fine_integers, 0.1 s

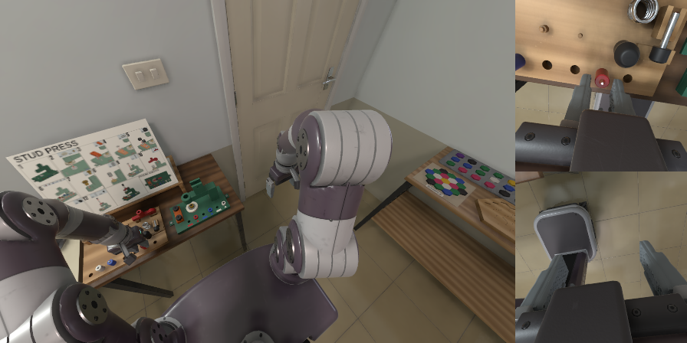R 276 -308 195, 0 0 -100, 0 -100 0, 94. L 415 247 34, 9 1 -100, 0 -100 -1, 27. Base. Camera 7 -40 738, 54 -33 -77, -52 -86 0
27582,-30833,19526,-31408,-1,24,9400,41528,24675,3445,-31332,-28,-1390,2659,0,0,0

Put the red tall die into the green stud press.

27569,-30823,19532,-31409,-1,10,9400,41472,24627,2662,-31322,-29,-1406,2659,-11,-9,-3
